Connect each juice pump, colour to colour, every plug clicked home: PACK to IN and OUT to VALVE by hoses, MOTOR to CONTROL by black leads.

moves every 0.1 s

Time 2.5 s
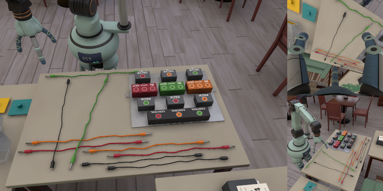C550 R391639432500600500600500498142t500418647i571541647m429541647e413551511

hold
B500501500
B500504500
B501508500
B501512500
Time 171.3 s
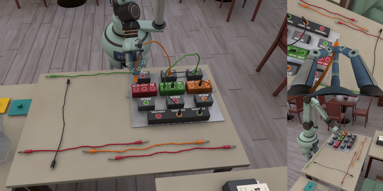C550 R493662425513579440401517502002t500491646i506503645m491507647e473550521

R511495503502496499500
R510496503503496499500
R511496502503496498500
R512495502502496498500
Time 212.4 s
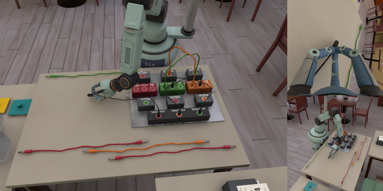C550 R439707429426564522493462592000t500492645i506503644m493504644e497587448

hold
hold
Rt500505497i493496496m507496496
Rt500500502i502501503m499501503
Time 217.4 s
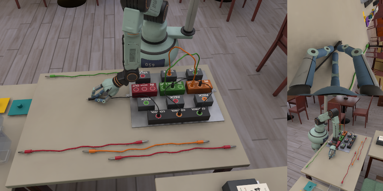C550 R439715430424564489456462581012t500487646i513507647m488508646e493589448

Rt500503501i495497500m503497501
R500504501t500503501i495497500m503497501
Rt500503501i495497500m504497500
Rt500504501i499499499m504496500
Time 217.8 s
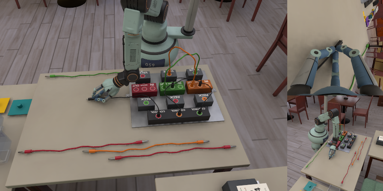C550 R440715430424564489456462581004t500492647i510506648m492506647e494590448

Rt500505500m505496499
R499503501t500502500m506495499
R499499501t500506496i489494495m509493494
R499495501t500507495i487493494m511491492
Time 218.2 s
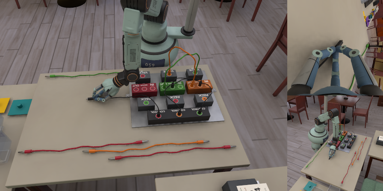C550 R439715430424564489456462581000t500494647i507504646m493506648e494589448

R499491501t500509495i488493494m512491492
R500488501t500510495i488493493m513491491
R500484500t500509496i490494495m511492493
R500482499i491494495
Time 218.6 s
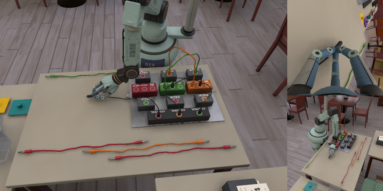C550 R439709430424564489456462581000t500494647i506504647m493506648e495585451

R500488500t500507496i492495495m509493494
Rt500508496i491494494m510492493
Rt500509496i490494494m511492493
hold
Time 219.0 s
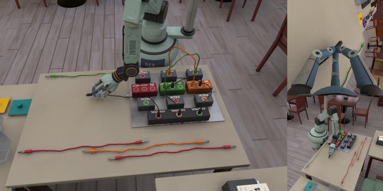C550 R439707430424564489456462581000t500494647i506504647m493506648e495582453

hold
hold
hold
R509490501497500495500
R517480503494499488500
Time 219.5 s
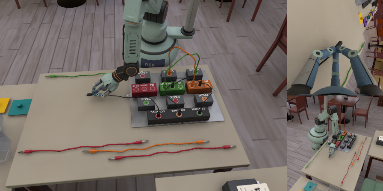C550 R441705430426566488455464582000t500494647i506504647m493506648e496579455

R523473504491498483500
R526470505489498480500t500509495i489493493m513491492
R530467505488498478500t500511494i487492492m515489490
R532465505488498476500t500513493i485491490m517488488
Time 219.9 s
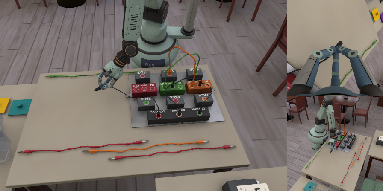C550 R453693432448581475446492584000t500494647i506504647m493506648e501562476

R534464506490497476500t500510494i488492492m514490490
R535464506491496477500t500507497i493495496m509493495
R536468505493495477500
R537474505497494478500m509493494
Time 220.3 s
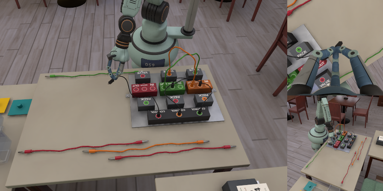C550 R469678434479590461444522580000t500494647i506504647m493506648e510551500

R541480505501491477500t500508496i491494495m510492493
R544485505505489476500t500509495i490493494m511491492
R544492505508488475500t500510495i489493493m513491492
R541498504512488476500t500507496i492495495m509493494
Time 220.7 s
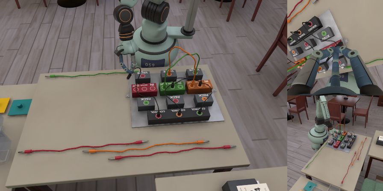C550 R489672437516593466442537573000t500494647i506504647m493506648e513550506

R532509502515489477500
R523520500518491477500
R512525499517494480500
R505525499515496484500
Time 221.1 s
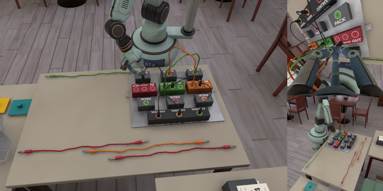C550 R500678439548587493445536575000t500494647i506504647m493506648e501556487

R502524500512497488500
R500524500508498492500
R500519500504499496500t500508496i491494495m510492494
R500514500501500499500
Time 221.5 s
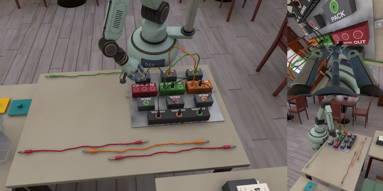C550 R501688439559580506447533578000t500494647i506504647m493506648e492566473

R500508500
Ri492495495m509493494
hold
hold
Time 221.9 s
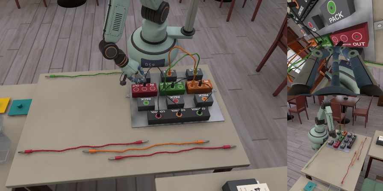C550 R501690439559580506447533578000t500494647i506504647m493506648e491567472

R500504499
R500507498
R500507498i491494495m510492494
R500505499i492495495m509493494
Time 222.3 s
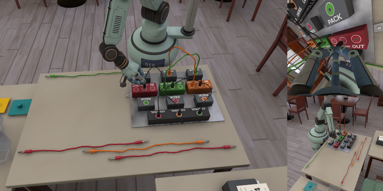C550 R501692438559580506447533578000t500494647i506504647m493506648e491568471

R500503500
R500502500
R500502500
R500503500
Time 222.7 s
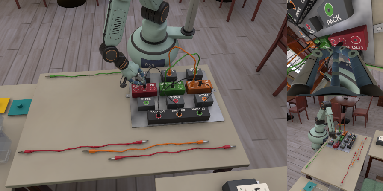C550 R501693438559580506447533578000t500494647i506504647m493506648e490569470

R500503500
R500503500
R501505500
R501506500
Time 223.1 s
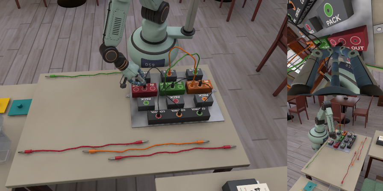C550 R501694438559580506447534578000t500493647i506504647m493504648e490569469

hold
Rt500508496
hold
hold
R500500501
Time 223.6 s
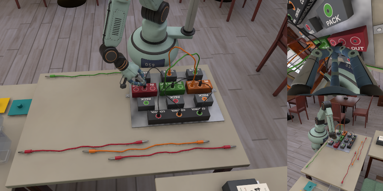C550 R501694438559580506447534578000t500493647i506504647m492503647e490569469

R500496500
R501494500
R500492500
hold
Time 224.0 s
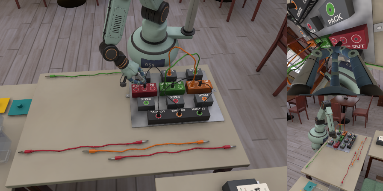C550 R501691438559580506447533578000t500493647i506504647m493504648e491568471

R500498499
hold
hold
R500501502498500501500
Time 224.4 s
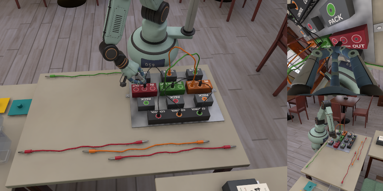C550 R501691438559581506447534578000t500493647i506504647m493504648e491567471

R499501504497500503500
R499502503498500502500
R500503501
R500504500
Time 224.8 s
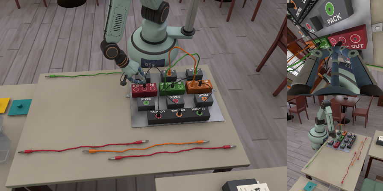C550 R501692439557582504446535577000t500493647i506504647m493504648e491567472

hold
R500502500
hold
R500501500
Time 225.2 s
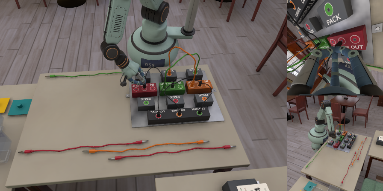C550 R501693439557582504446534577000t500493647i506504647m493504648e491567471

R500501500
hold
R500501500
R500501500
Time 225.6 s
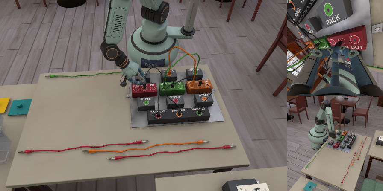C550 R501694439557582504446534577000t500494647i506504647m493504648e491567471

R500501500
R500502500
hold
R500503500
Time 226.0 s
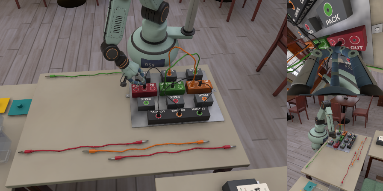C550 R501694439557582504446535577000t500494647i506504647m493504647e491568471

R500504500
hold
hold
R501501500499500507500
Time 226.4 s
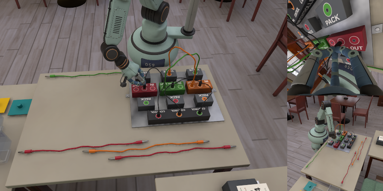C550 R501694439557582504446535577000t500493647i506504647m493504647e490568471

R503501500499500514500
R504500500499500516500
R503500499499500516500
R503501500499500516500
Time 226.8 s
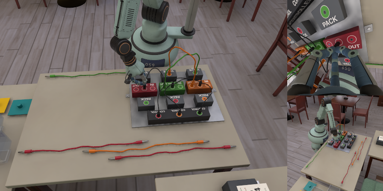C550 R501694439539592502440524576000t500494647i506504647m493504647e499562476

R503501500500500516500
R503501500500500516500
R503501499499500515500
R503501499499500510500
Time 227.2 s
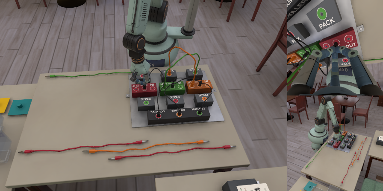C550 R502694439515599501436509576000t500494647i506504647m493504647e506559481

hold
hold
hold
R499506500
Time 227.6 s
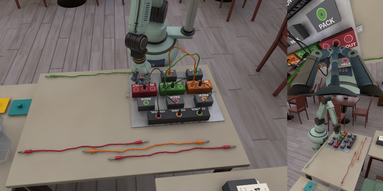C550 R502694439514599501436508576000t500494647i506504647m493504647e507558481

R499509500
R500512501
R500514501
R500513500
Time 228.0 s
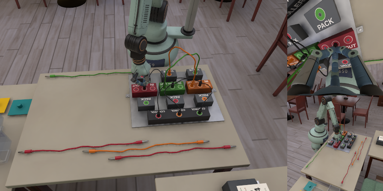C550 R502696439514599501436509576000t500494647i506504647m493504647e507559479

R501516500
R501516500
R501515501
Rt500509496i491494495m511491495
Rt500511495i490494494m512491494
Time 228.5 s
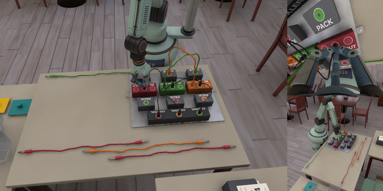C550 R502697439514599501436509576000t500493647i505503646m493507646e506560478

R502513501i489493494m513490494
R502516501t500512494i488493493m514489493
R502519501t500513494i488492492m515489492
R502519500t500515493i487492491m516488491
R502519500
hold
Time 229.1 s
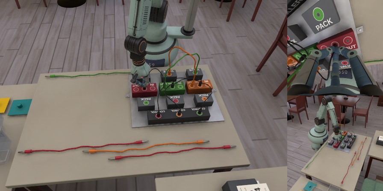C550 R501698439514599501436508576000t500491648i504502646m492506645e506560478

hold
R504514501t500513493i489494492m514490493
R505510502t500504496i499499496m505496497
R505507502t500493499i509505500m494501501
R504504502t500489499i512507501m490503501
